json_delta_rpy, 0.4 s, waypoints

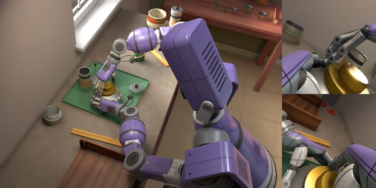R 504 -354 106, 1 -1 -100, 56 83 0, 93, tips 11 -8 124, 22 98 127, 6 102 126, -13 102 122. L 504 -341 59, 25 -89 -37, -96 -27 0, 96, tips 16 27 114, 21 -114 119, 5 -117 119, -13 -114 118. Base. Camera 305 607 1166, 2 -67 -75, -99 -11 8

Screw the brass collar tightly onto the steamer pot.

{"right": {"position": {"x": -1.7, "y": -2.0, "z": 0.1}, "rotation": {"roll": 0.3, "pitch": 0.2, "yaw": 44.5}, "grip": 1.00, "thumb": {"thumb_x": 3.0, "thumb_y": -4.0, "thumb_z": -1.0}, "index": {"index_x": -0.6, "index_y": 7.8, "index_z": -2.7}, "middle": {"middle_x": -0.8, "middle_y": 4.2, "middle_z": -0.1}, "ring": {"ring_x": 0.0, "ring_y": 4.5, "ring_z": -0.1}}, "left": {"position": {"x": 0.6, "y": -1.1, "z": -0.8}, "rotation": {"roll": 0.6, "pitch": -0.2, "yaw": 0.6}, "thumb": {"thumb_x": -1.4, "thumb_y": 0.0, "thumb_z": 0.4}, "index": {"index_x": -0.5, "index_y": 2.6, "index_z": 1.0}, "middle": {"middle_x": 0.5, "middle_y": 4.0, "middle_z": 1.0}, "ring": {"ring_x": 0.1, "ring_y": 2.1, "ring_z": 0.8}}, "base": {"forward": -0.2, "left": -0.1, "turn_left": 0.0}}
